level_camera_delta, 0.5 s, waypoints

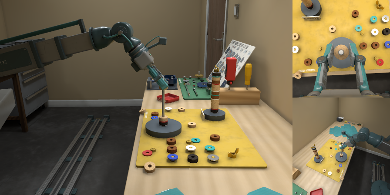R 55 232 890, 60 80 -5, -7 -1 -100, 32. Base. Camera 424, -1 30 95, 100 3 0

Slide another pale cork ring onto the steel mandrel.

R500605500500500500492 B500500500
